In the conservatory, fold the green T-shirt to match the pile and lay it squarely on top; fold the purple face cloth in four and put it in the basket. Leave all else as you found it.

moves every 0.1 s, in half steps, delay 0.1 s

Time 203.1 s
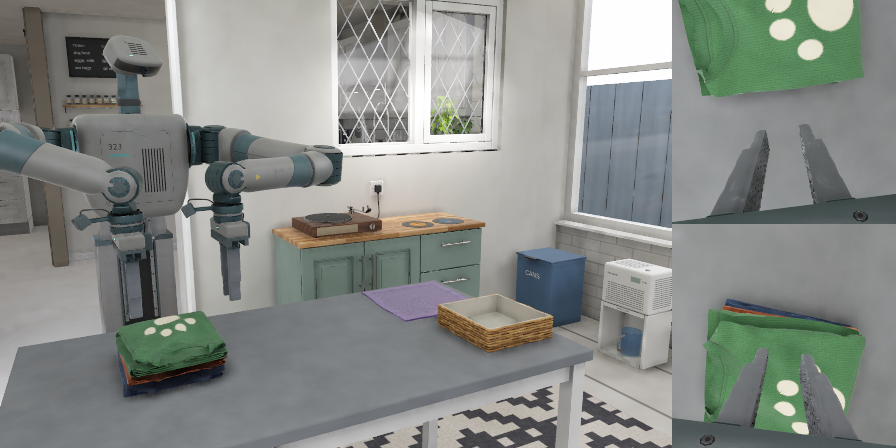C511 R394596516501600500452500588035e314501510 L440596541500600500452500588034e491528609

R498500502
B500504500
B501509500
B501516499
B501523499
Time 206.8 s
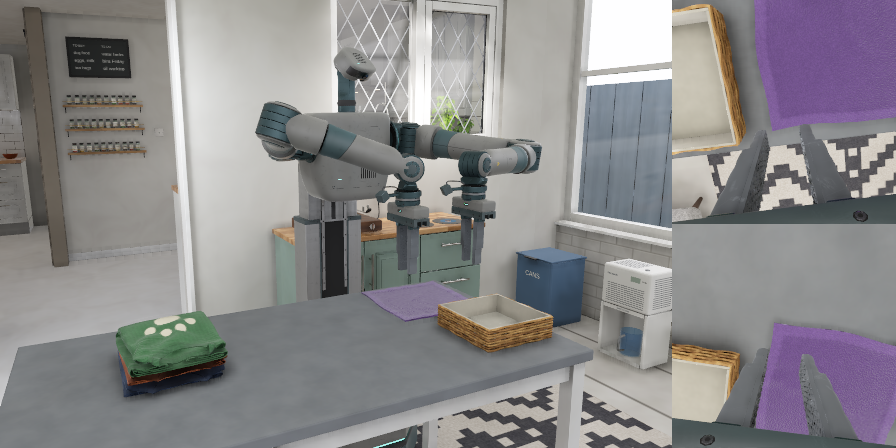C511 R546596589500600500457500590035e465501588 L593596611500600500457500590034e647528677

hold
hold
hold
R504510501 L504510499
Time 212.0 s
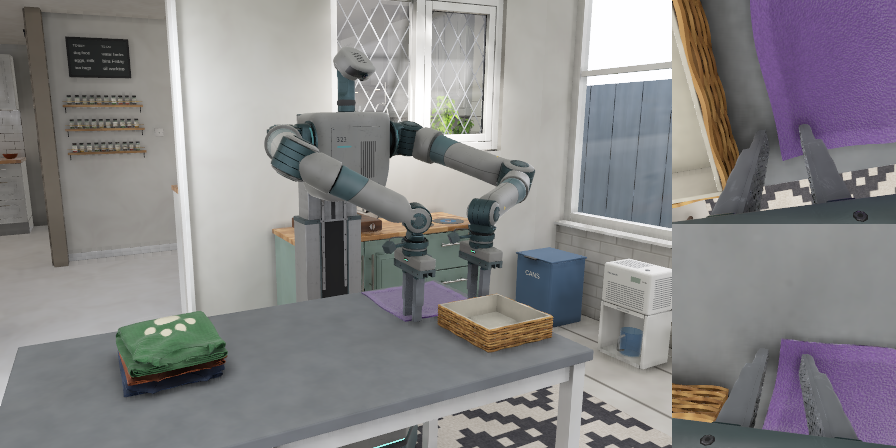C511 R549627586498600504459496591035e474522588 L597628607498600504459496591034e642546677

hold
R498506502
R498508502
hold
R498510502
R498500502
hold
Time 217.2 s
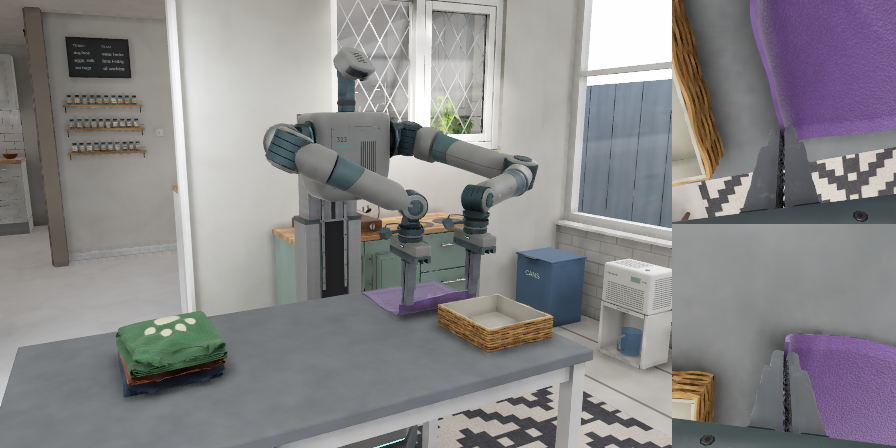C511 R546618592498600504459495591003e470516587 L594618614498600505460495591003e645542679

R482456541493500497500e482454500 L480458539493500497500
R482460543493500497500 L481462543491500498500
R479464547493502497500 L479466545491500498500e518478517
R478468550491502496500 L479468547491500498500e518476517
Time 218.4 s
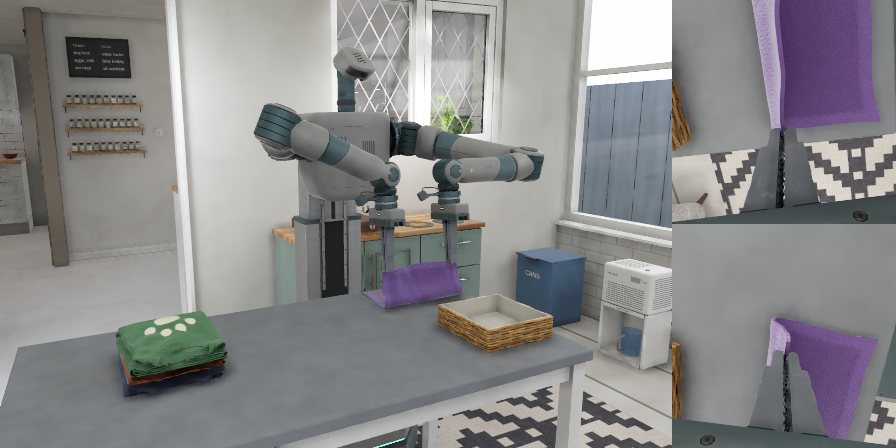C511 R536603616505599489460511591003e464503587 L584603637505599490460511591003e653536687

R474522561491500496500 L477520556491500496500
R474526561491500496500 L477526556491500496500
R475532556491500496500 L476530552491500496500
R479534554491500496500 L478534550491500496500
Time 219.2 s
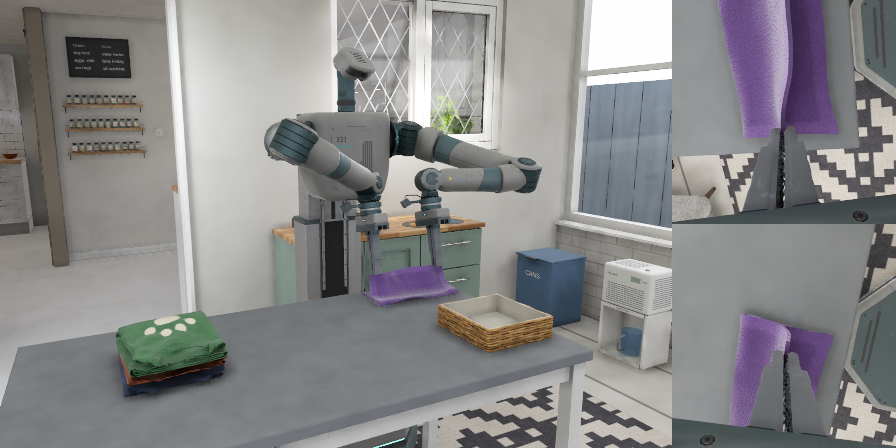C511 R529611634509597479461523589003e474513588 L577611653509597479460523589003e652546690

R485550534491500496500 L486550532491500496500e490542510
R488548529491500496500 L489548525491500496500e488542511
R490542522 L490544521493500497500e491540514
R494534518493500497500 L493534514493500497500
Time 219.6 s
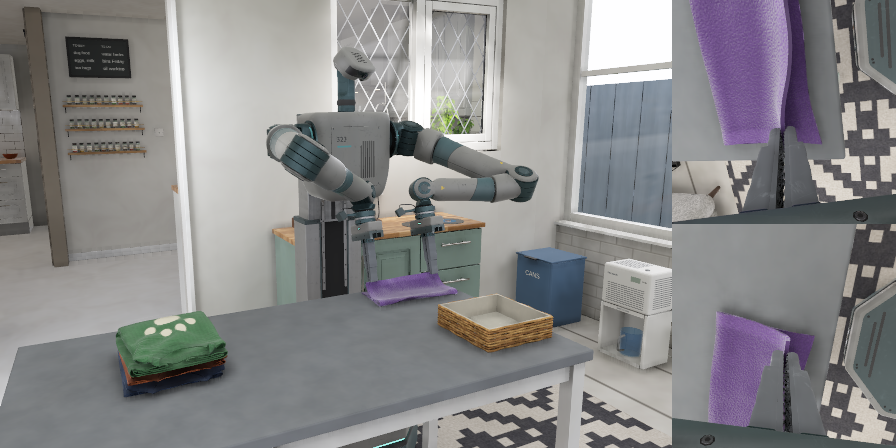C511 R526619640511596474461528588003e481523589 L575619658511596474461528588003e650554692

R494522511 L496522509
hold
hold
hold
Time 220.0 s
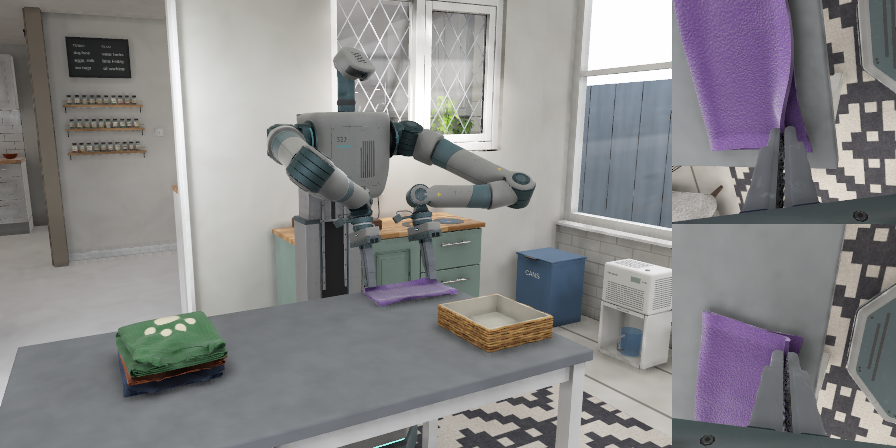C511 R526623642512595471462531587003e483529590 L574623660512595472462531587003e649558693

hold
hold
R498502500 L498502500
hold
R498504500
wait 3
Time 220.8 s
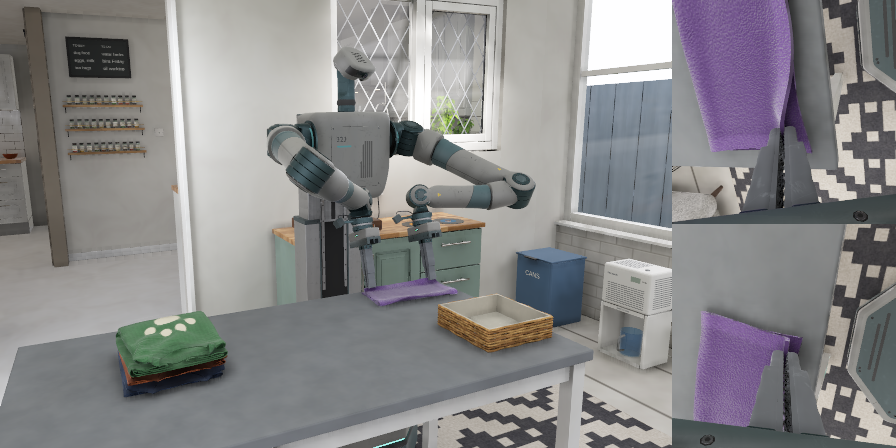C511 R526624642512595471462531587003e483530590 L574623660512595472462531587003e649558693

hold
hold
R498500500500500500513 L498502500500500500513
hold
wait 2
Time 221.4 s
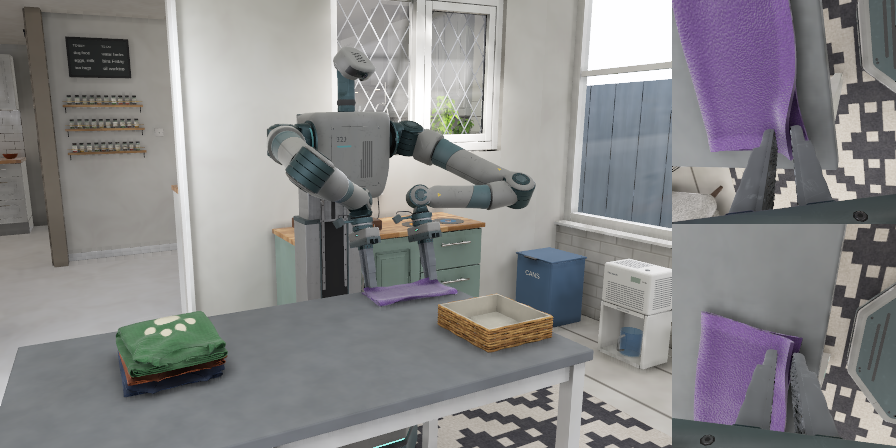C511 R525623642512595471462531587016e483530590 L574624660512595472462531587016e649558693

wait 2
R498502502500500500504 L498502502500500500504
R499502504502500502500 L497502505
R495502507504500501500 L494502509504500501500
R494502511509500504500 L493500516509500504500
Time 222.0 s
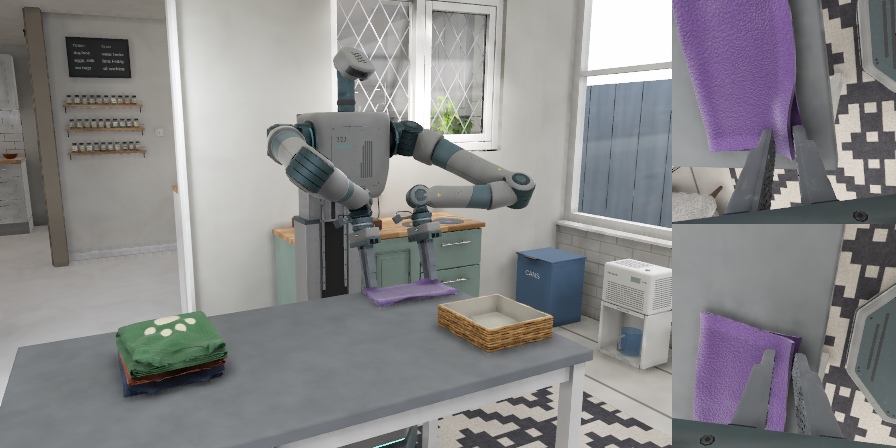C511 R525623642512595472461530587020e483530590 L574624660512595472462531587020e649558693

R493500514513500505500 L492498518511500506500
R493498514516500507500 L492498520516500507500
R493496514516498507510 L492496518516500507510
R494488511515498505500 L493488514516500507500
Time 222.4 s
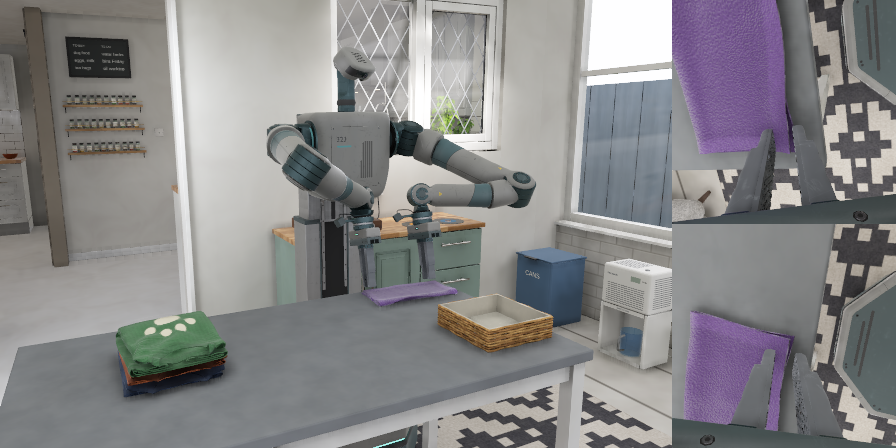C511 R525623644509597479461523589020e481528590 L573623663509597479461523589020e649557693

R496478509511500504500 L494476509511500506500
R499462504509500502500e486442493 L497460503509500504500
R498450502507500503540 L498448500507498503540
R500446498505498503540 L500448498505494503540
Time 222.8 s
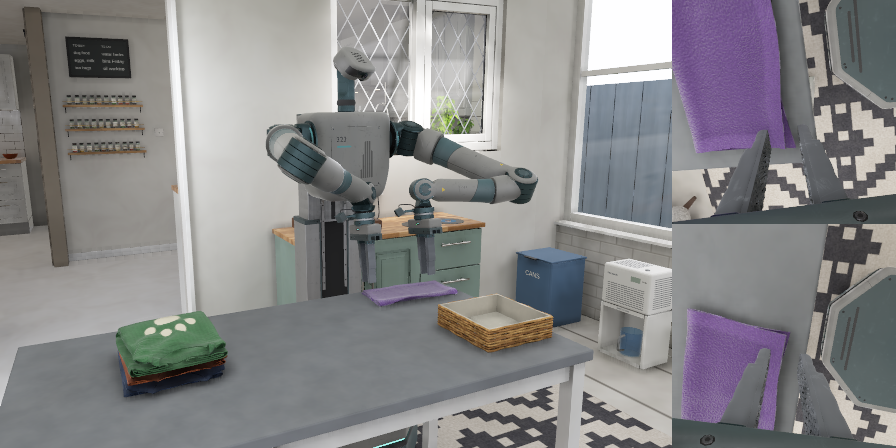C511 R524619645507599485460516590044e478523589 L572619664506599485460516590044e650554692

R497450497505496503521 L500456498504488507521
R492458491505494503500 L501466496503478514500
R483464485505490503500 L503474495504468518500
R473468479505488503500 L507478492503462522500
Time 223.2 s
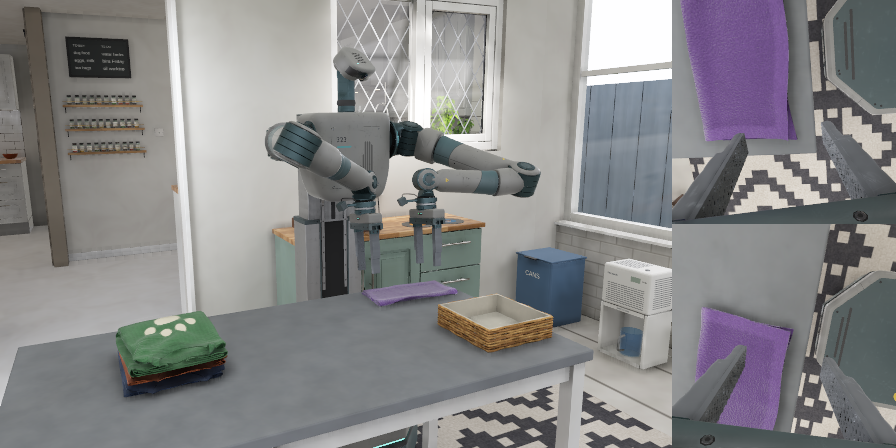C511 R524610644505599488457513590081e476514588 L573611664502599488452512587080e652549692

R464470473503488503500e431446494 L508482490503458522500
R454472465503488503500e418444497 L512484489503458524500
R448474460503488503500e408442499 L514484487503458524500
R443476455505488503500 L516486486503458524500
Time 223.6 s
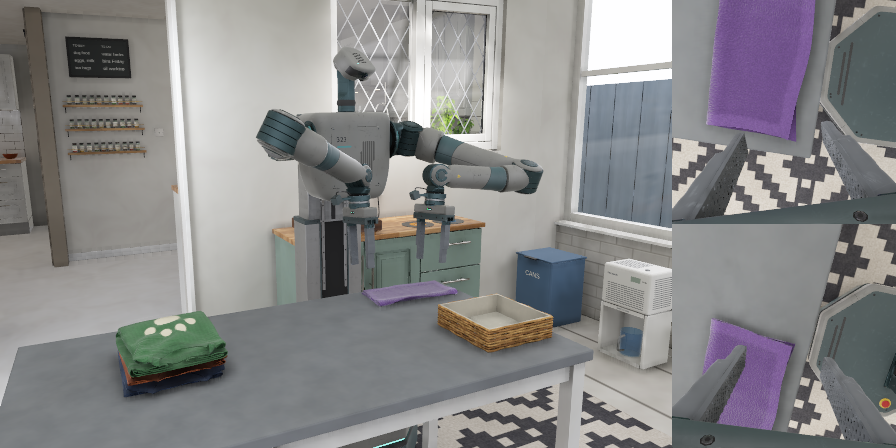C511 R518605639504599491451510587081e466506587 L574608662492599489432503574080e657547700

R441478453505486503500 L517488486503458524500
R437480454505486503500 L517490486503458522500
R437480454503488503540 L518492488503458522516
R437480456503488503540 L516494486503456522500
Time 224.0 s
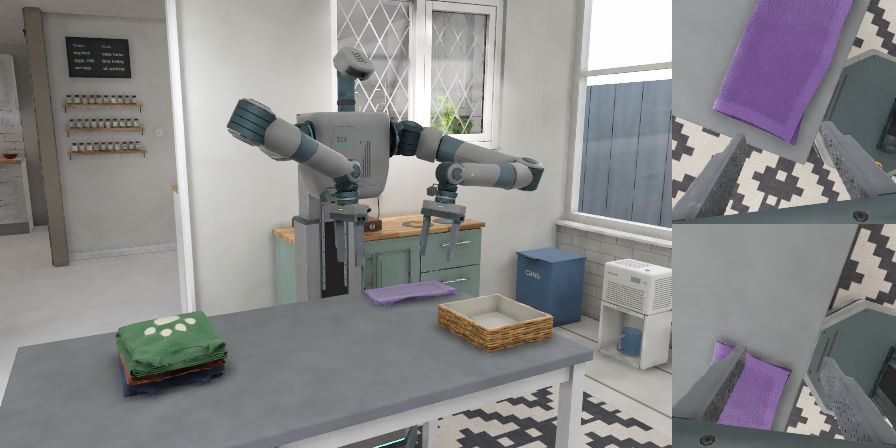C511 R508601631503600494444507583081e448500588 L577606659482598488417491555080e662547710

R442482457502488502540 L514496489503458524500
R444482459502486502500e396496528 L512500489505458525500
R446484458502486502500e398500530 L512502491507460525500
R446484458503486503500 L510506492512462526500
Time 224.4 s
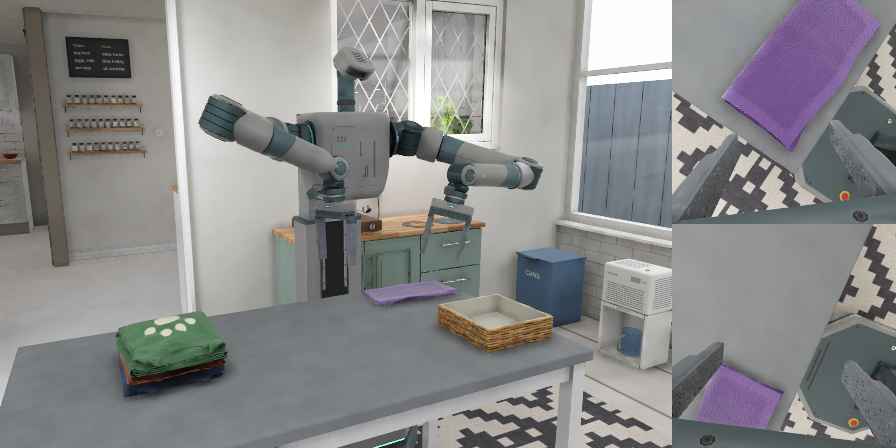C511 R499598624503600496438505578128e430497592 L580605657472595485408478533096e665547719

R446484458503486503500 L510510492512462526500
R446486458502486502500 L510514492512462526500
R446486458500486502500e420504538 L510518492512462526500
R446486456500486502500e418516538 L511522494512464526500e507502541
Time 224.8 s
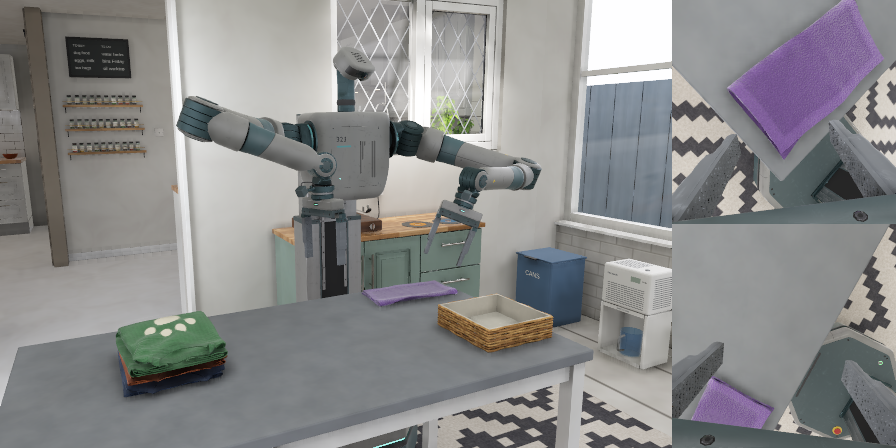C511 R490595616502600498432503573128e414497597 L582606656461591484408463511096e666548727

R446486456500486502500 L510526492512464526500
R443488455502486502500 L510528492512464526500
R446490456502486502500 L509530492512462526500
R446492458502486502500 L509530494511464524500
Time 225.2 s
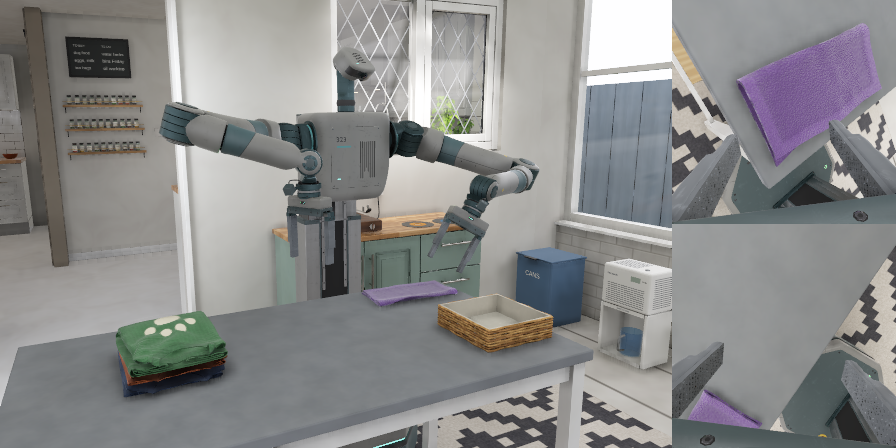C511 R481593609501600499426502567128e401500604 L583610654451585481415449489096e667549734

R451492463500488502500 L509530496509468523500
R460494468500490502500 L507526496508474517500
R468496476500492502500 L505522497505480513500
L504514499504488507500
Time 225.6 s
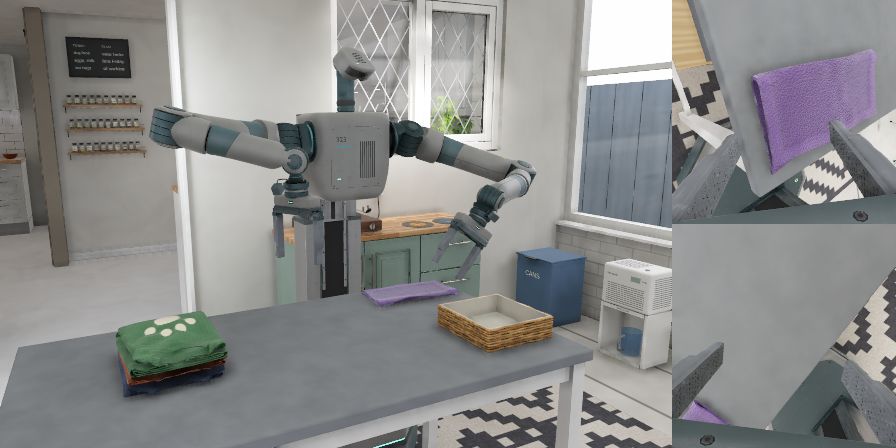C511 R473591603501600500421501562128e392502609 L585615653445580476425440471096e666552740

R491500494 L502508500
hold
hold
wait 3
R501502504
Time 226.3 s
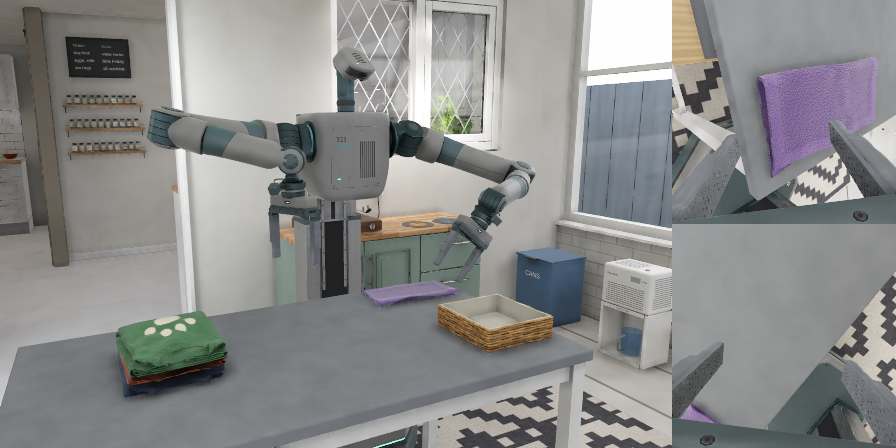C511 R472591601500600500421500561128e390503611 L585616653444579475428439468096e666552742

hold
hold
R500500502
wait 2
L500520502
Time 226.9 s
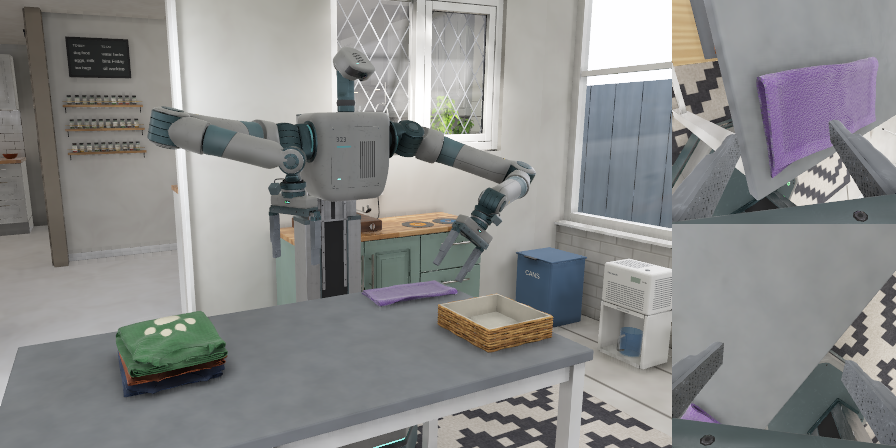C511 R472591601500600500421500561128e390502611 L585616653444579475428439468096e666552742

L500540502
L498554502
L500558502
L498560502
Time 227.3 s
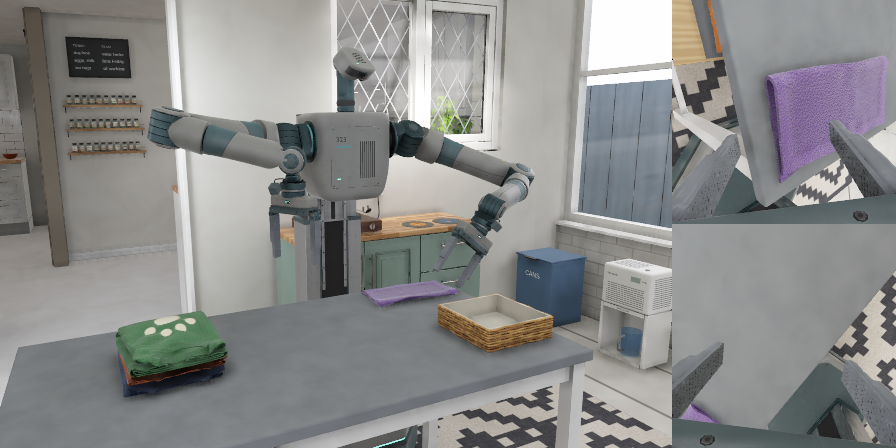C511 R472591601500600500421500561128e390502611 L585622653444579475428439468096e665554742

L500556502498498502500
L498542502
hold
L500508502500500500500
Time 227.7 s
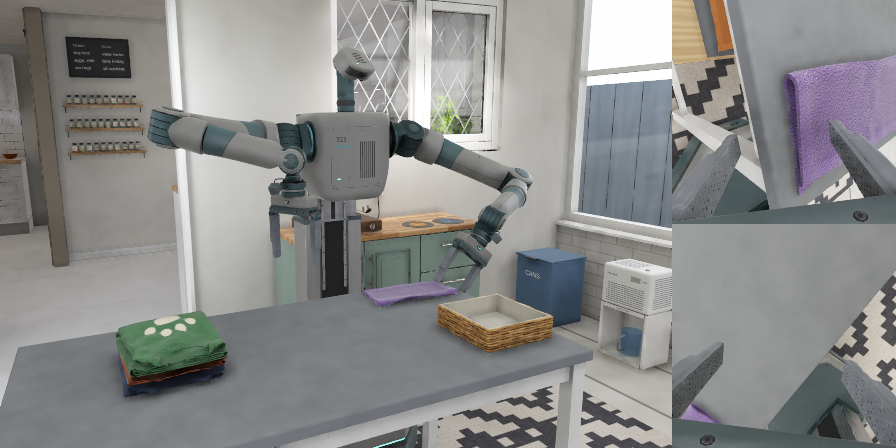C511 R472591601500600500421500561128e390502611 L585630653443578475429438468096e664558742

hold
hold
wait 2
R500502502 L498504502
L498506502
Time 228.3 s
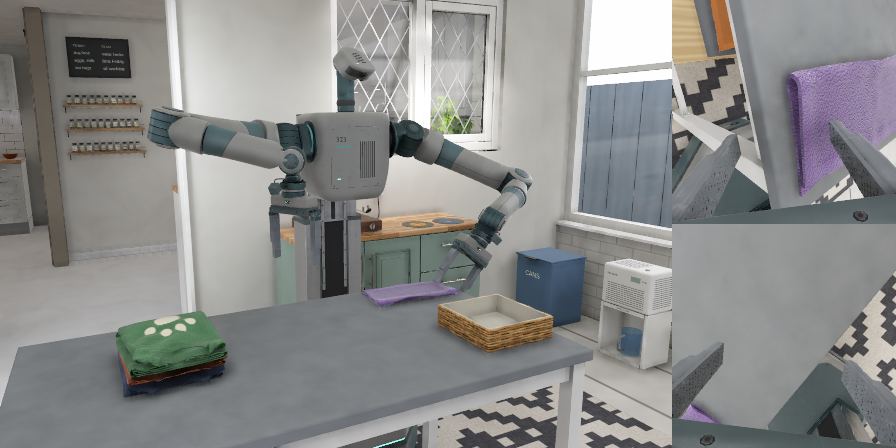C511 R472591601500600500421500561128e390502611 L585630653443578475428438468096e664559742

L498508502
L500508500
hold
L500506500
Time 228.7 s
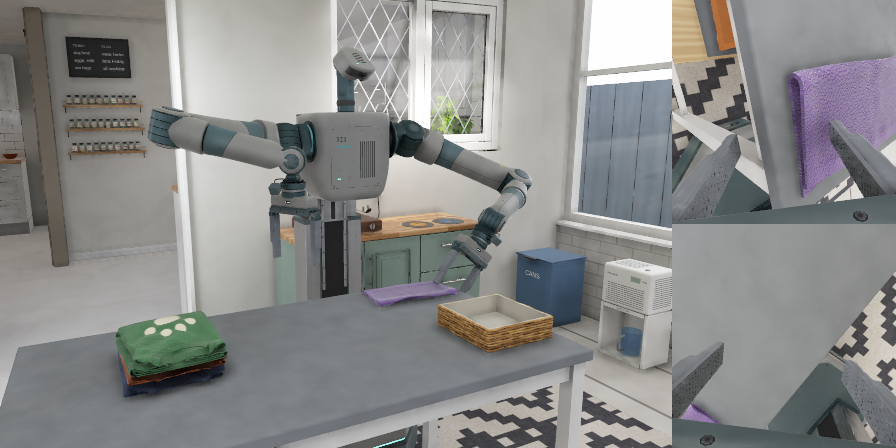C511 R472591601500600500421500561128e390502611 L585631653443578475428438468096e663559742

L500506502
L500508502
L500508502
hold
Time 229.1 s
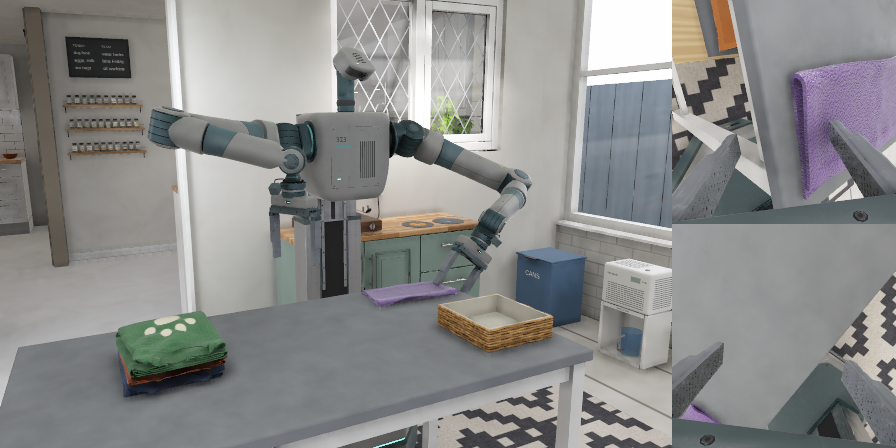C511 R472591601500600500421500561128e390502611 L585632653443578475428438468096e663560742

L498506502
L498506502
L498508502
hold
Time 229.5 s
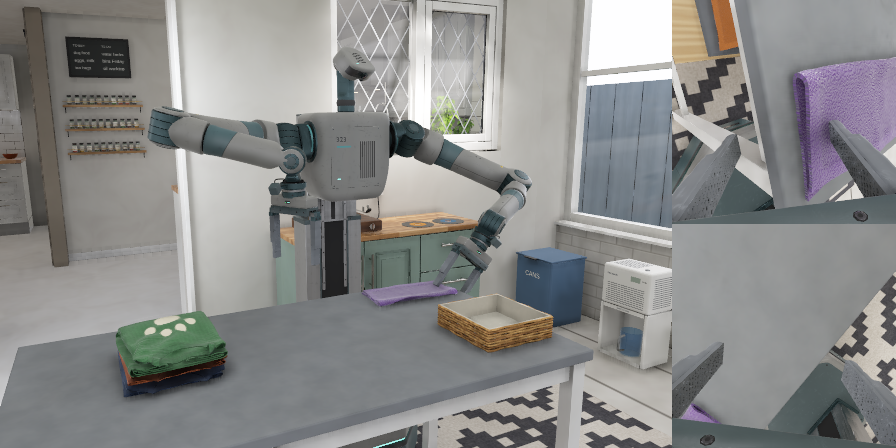C511 R472591601500600500421500561128e390502611 L585633653443578475428438468096e663560742

L500508502
hold
L500508502
hold
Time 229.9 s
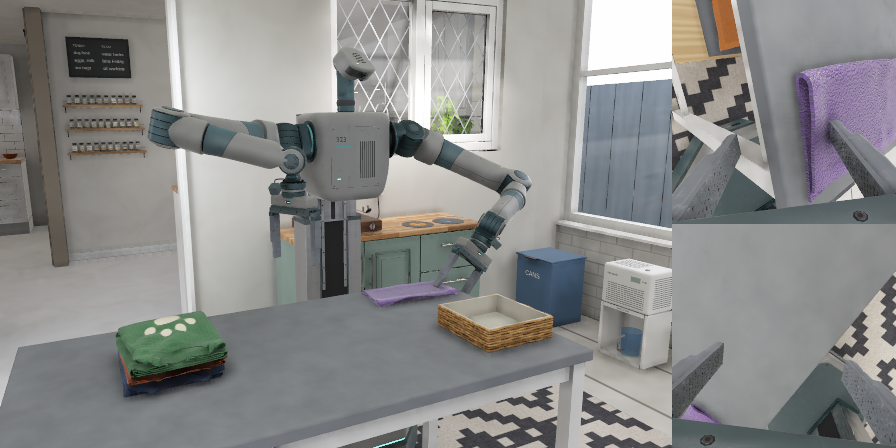C511 R472591601500600500421500561128e390502611 L585634653443578475428438468096e663560742

L500508500
L500508500
L500508500
L500508502
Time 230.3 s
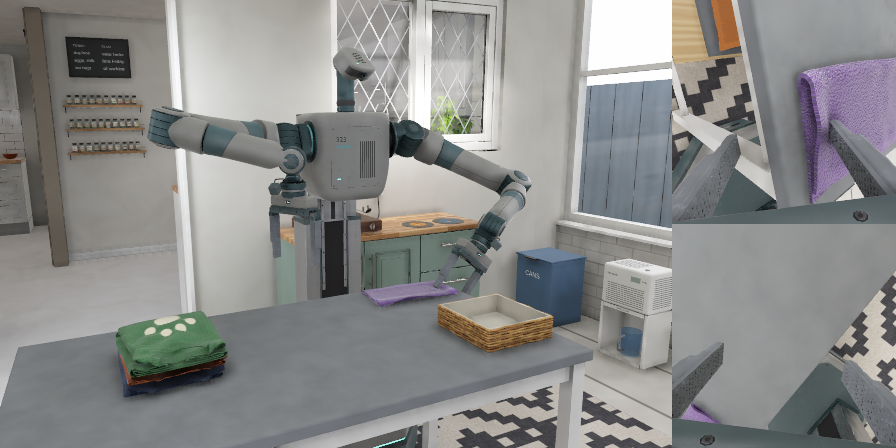C511 R472591601500600500421500561128e390502611 L585634653443578475429438468097e663561742

L500502502
hold
hold
hold
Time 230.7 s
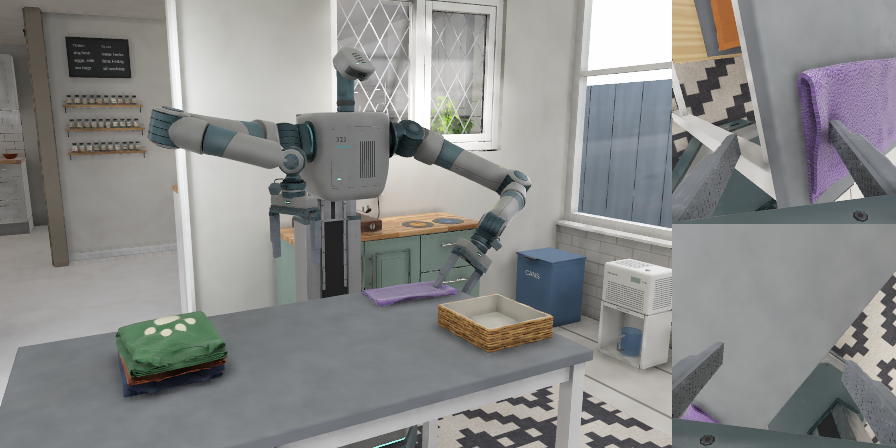C511 R472591601500600500421500561128e390502611 L585634653443578475429437468097e663561742

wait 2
L503500503500500498492
L507498505500500498485
L512498508
L514500507502500498492
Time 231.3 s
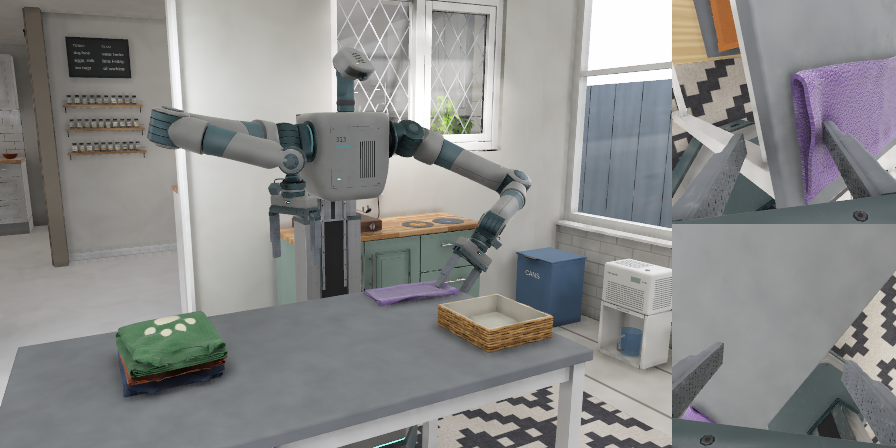C511 R472591601500600500421500561128e390502611 L585633653443578474429437468083e663560742

L514500507
L514500509502500498492
L514498509
L514500509502500498491
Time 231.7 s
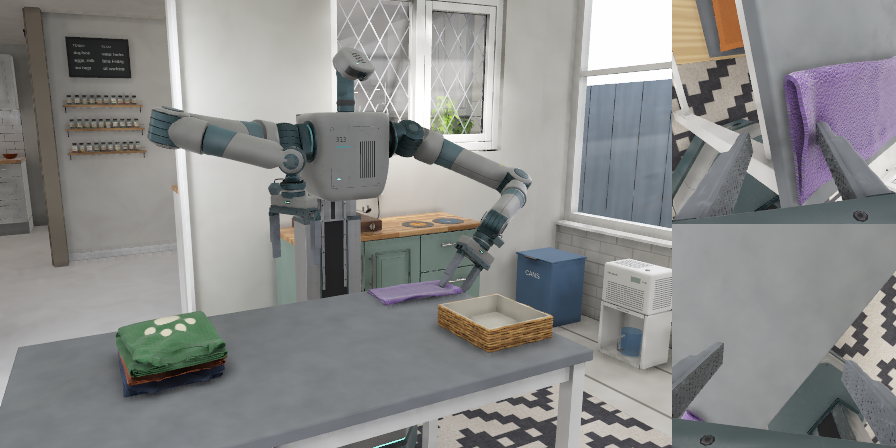C511 R472591601500600500421500561128e390502611 L587632654443578474429437468069e664559744

L514498507
L514500507502500498492
L514498507
L514500509502500498492
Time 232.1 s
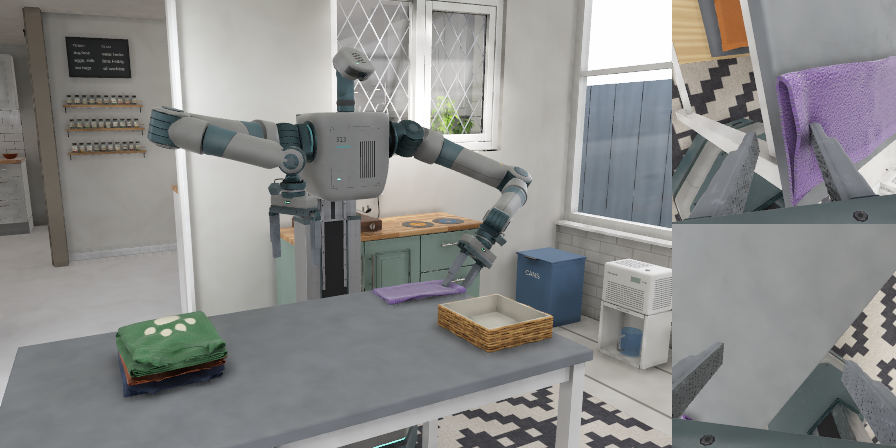C511 R472591601500600500421500561128e390502611 L589631655443578474429438468055e664558745

L514498509
L514500509502500498491
L514498507
L514500507
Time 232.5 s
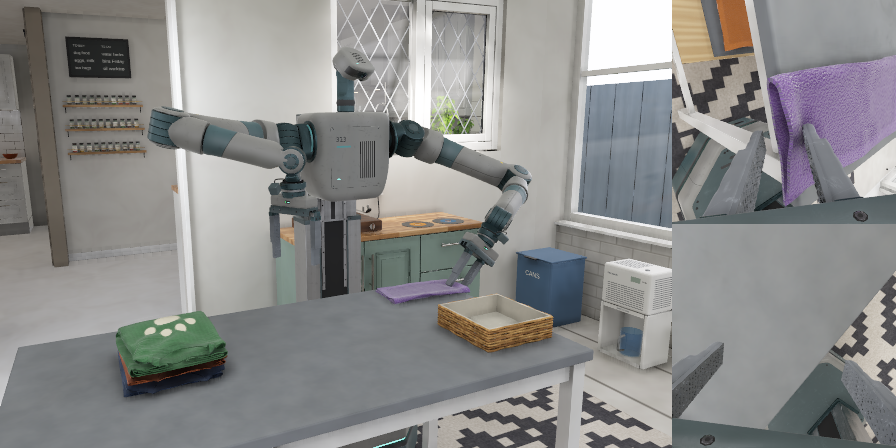C511 R472591601500600500421500561128e390502611 L591630656443578475429438468041e665556747

hold
hold
hold
hold
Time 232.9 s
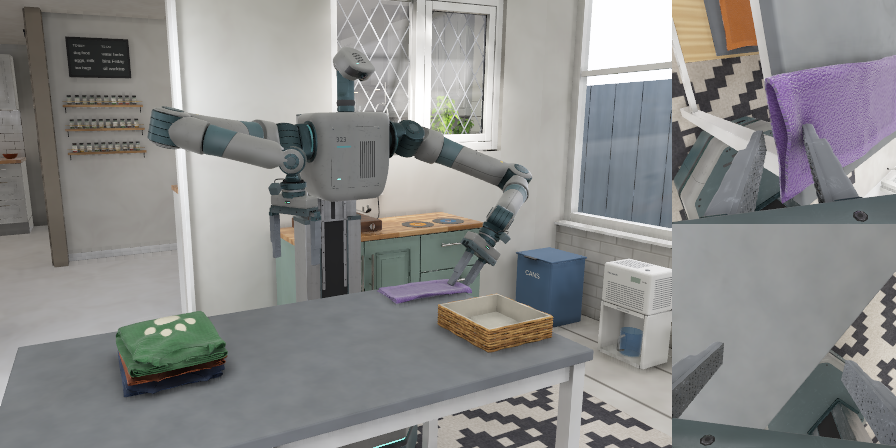C511 R472591601500600500421500561128e390502611 L593630656443579475428438468040e665555748

hold
L500500502500500500494
L498498500500500500487
L496498501
L496500499500500498490
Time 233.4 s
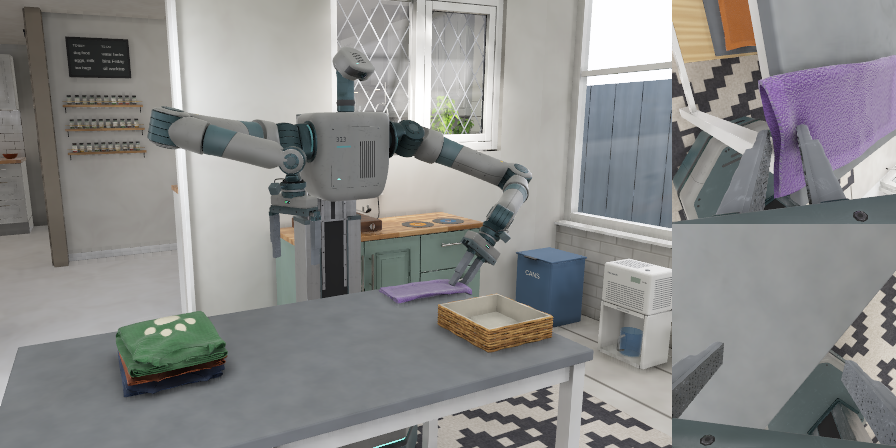C511 R472591601500600500421500561128e390502611 L593629656443578475429438468028e665555748

L494498499500500498490
L496500501500500498493
L494500499
L494500499502500498493
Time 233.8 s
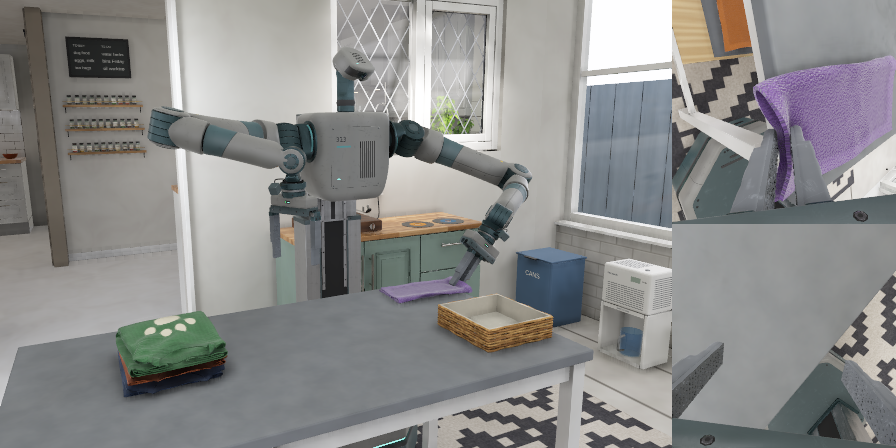C511 R472591601500600500421500561128e390502611 L592628656443578474429438468015e665555747

L494498499502500500493
L494498499500500500494
L496498499500500500494
hold
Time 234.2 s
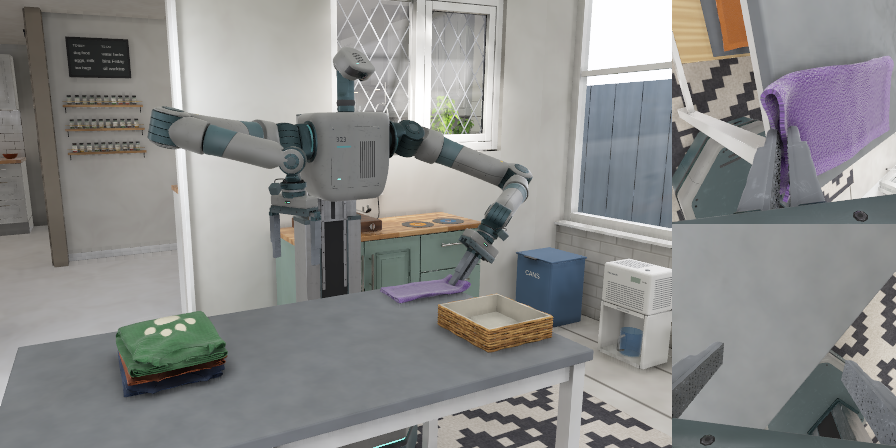C511 R472591601500600500421500561128e390502611 L591627655443578475429438468008e665555747

hold
hold
L498504502
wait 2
L498494500502500498500
L496484501501500496500
L494468499502500491500
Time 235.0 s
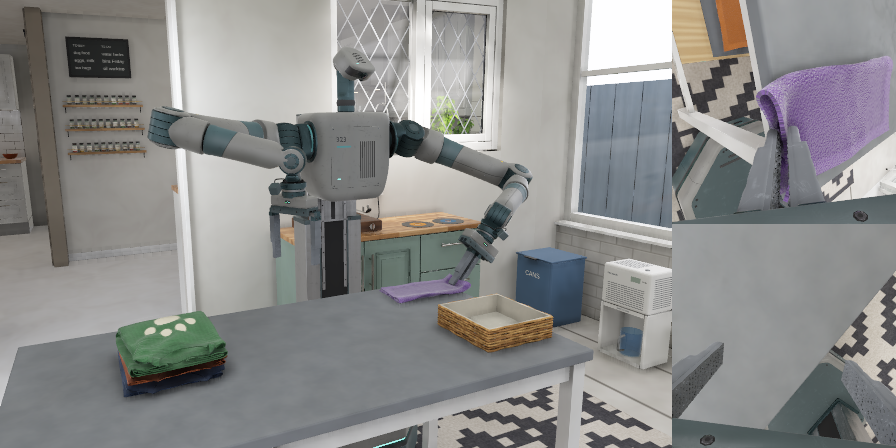C511 R472591601500600500421500561128e390502611 L591627655444579475428438468008e665555747

L491456498504500489500
L489448494506500489500
L482446494505502487500
L478452492508502482500
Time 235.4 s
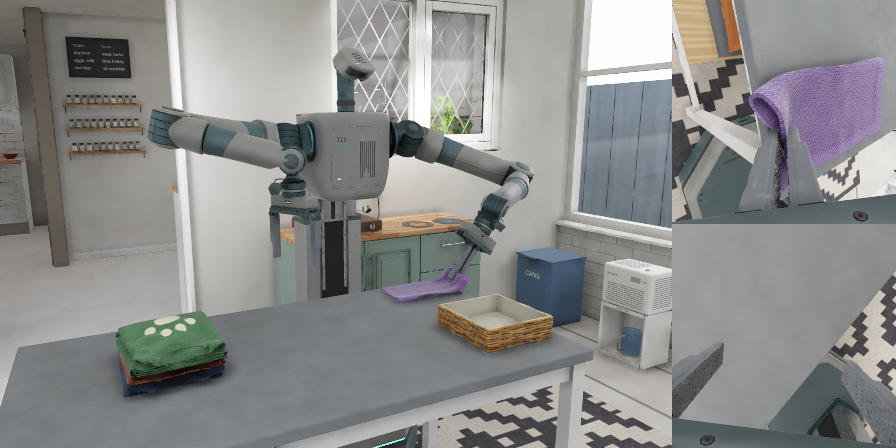C511 R472591601500600500421500561128e390502611 L590621655448582476425443466008e666553744

L476458491511502475500
L473462489514500470500
L469464488515500466500
L464466485515500464500
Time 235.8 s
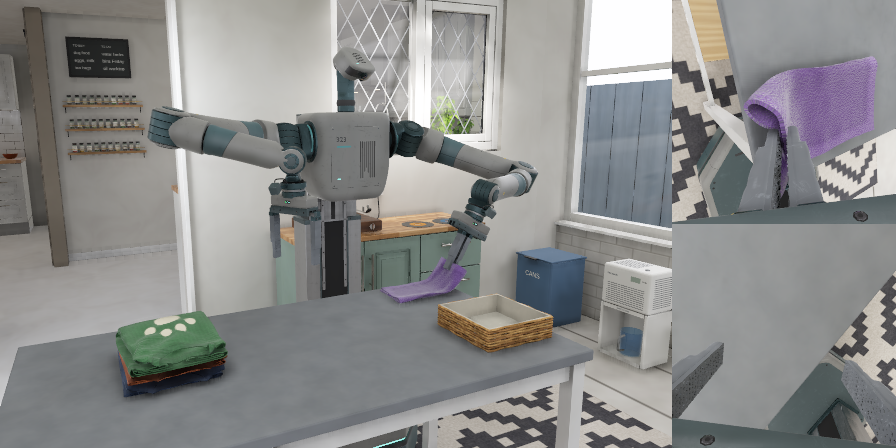C511 R472591601500600500421500561128e390502611 L586613653458589482419454464008e666552733

L460470484516500462500e466484350
L455472481516500462500
L455476481516500462500
L455482481516500462500
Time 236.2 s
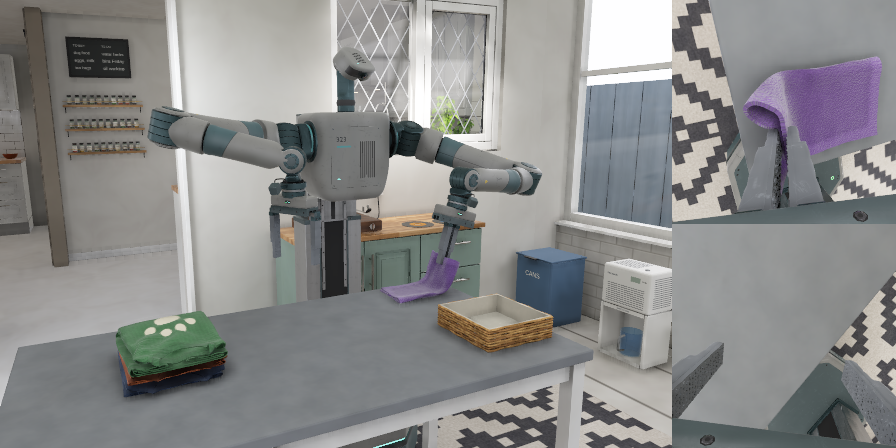C511 R472591601500600500421500561128e390502611 L580608650477597490411475461007e661551710

L455486483517500464500
L455494483517500464500
L457498482517500464500e410462364
L457504482516502462500e407446369
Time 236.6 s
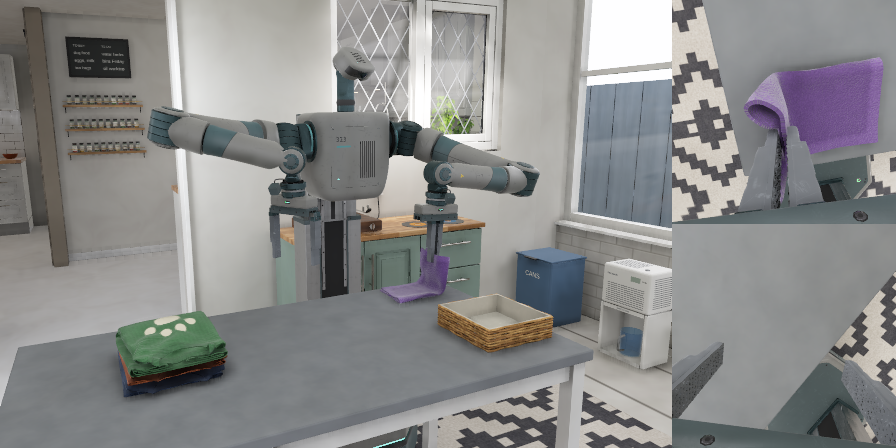C511 R472591601500600500421500561128e390502611 L572605647498600500409498459007e648548686

L457508482514502462500e400432374
L458512484514500462500e391434384
L458516484514500462500e385436394
L460518484517500464500e377442404
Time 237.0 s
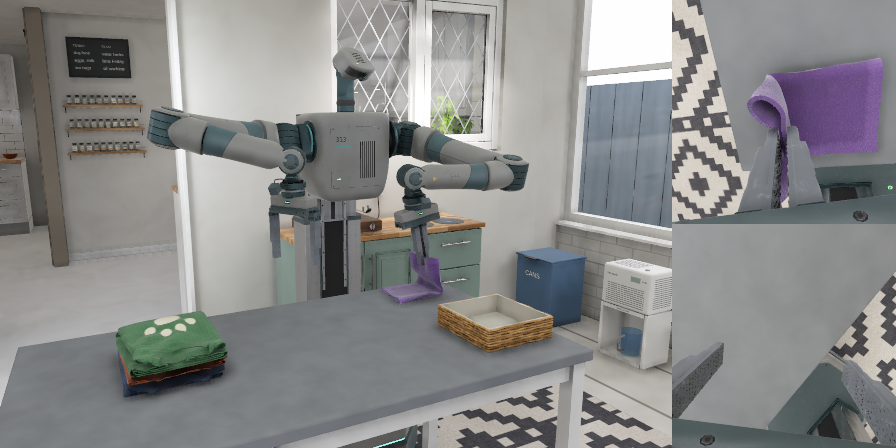C511 R472591601500600500421500561128e390502611 L565606644519598509410521461007e632540665

L460520484517500464500e373444413
L460520484517500464500e369452424
L462522486515500464500e369454434
L462526486512500469500e372462446
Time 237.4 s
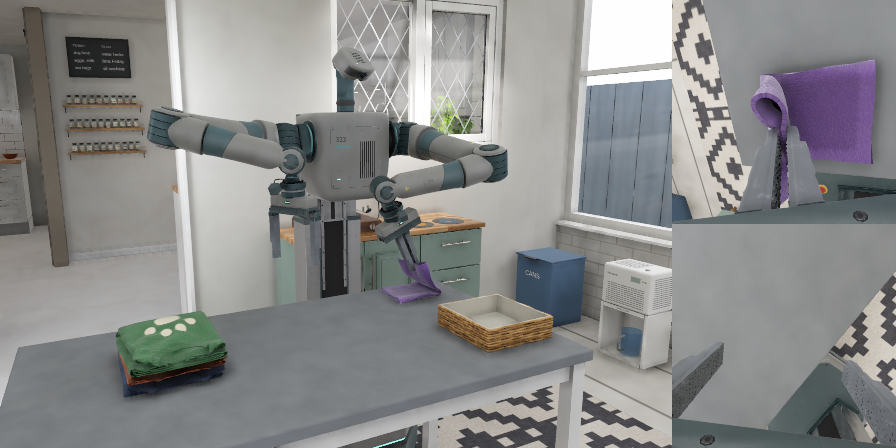C511 R472591601500600500421500561128e390502611 L558609641539590518417543464007e611531650

L462532486509500476500e383470458
L466536487508500480500e395482469
L471540488507500484500e410500478
L478536490505500487500e430510486
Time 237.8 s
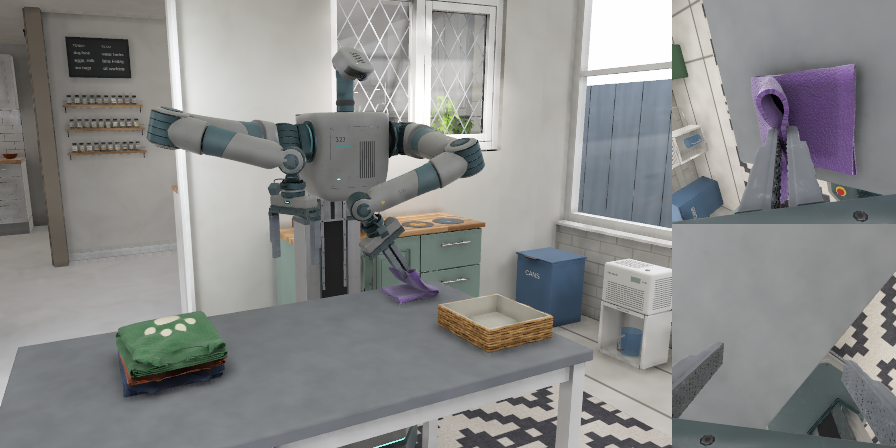C511 R472591601500600500421500561128e390502611 L552614638553581524426559467007e591527642

L482530494504500491500
L489518498501500494500
hold
hold
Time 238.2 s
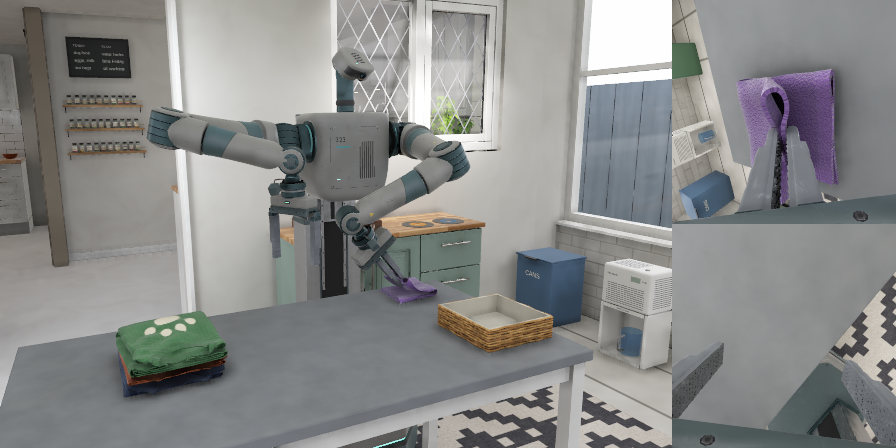C511 R472591601500600500421500561128e391502610 L548619636559577527430564469007e581529640

hold
L500502502
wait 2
L503502503
hold
